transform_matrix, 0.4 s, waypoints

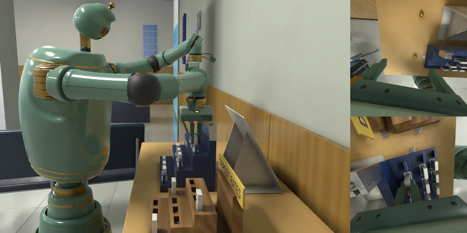R 512 -60 168, 0 1 -100, -99 -17 0, 11. L 477 352 323, 0 0 -100, 0 -100 0, 110. Base. Camera 580 -1152 441, -13 98 -17, 99 13 1
right matrix: 0.172 -0.985 0.003 0.512 -0.985 -0.172 0.008 -0.060 -0.007 -0.004 -1.000 0.168; gripper: 0.011
left matrix: 1.000 0.001 -0.001 0.477 0.001 -1.000 0.000 0.352 -0.001 0.000 -1.000 0.323; gripper: 0.110
base: 0.000 0.000 0.000

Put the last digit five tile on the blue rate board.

right matrix: 0.172 -0.985 0.003 0.512 -0.985 -0.172 0.007 -0.060 -0.007 -0.004 -1.000 0.159; gripper: 0.000
left matrix: 1.000 0.000 -0.001 0.477 0.000 -1.000 0.000 0.352 -0.001 0.000 -1.000 0.323
